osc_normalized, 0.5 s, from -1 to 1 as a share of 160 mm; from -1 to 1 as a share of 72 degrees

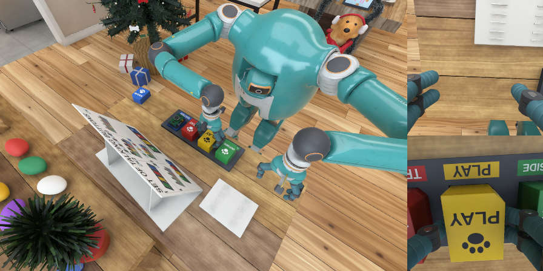R 404 4 51, 0 1 -100, -13 99 1, 54, tips 0 -36 145, 12 35 146, -12 35 146. L 426 300 133, 0 0 -100, 13 -99 0, 80, tips 0 49 146, 12 -48 146, -12 -48 147. Base. Camera 757 289 711, -43 -39 -82, -70 71 4

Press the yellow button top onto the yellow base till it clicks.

[0.003, -0.004, 0.056, 0.000, 0.000, 0.000, -0.03, 0.000, -0.037, 0.006, 0.000, 0.030, 0.000, 0.000, 0.030, 0.000, 0.000, 0.000, 0.000, 0.000, 0.000, 0.000, -0.27, 0.000, 0.000, 0.000, 0.000, 0.000, 0.000, 0.000, 0.000, 0.000, 0.000, 0.000, 0.000]
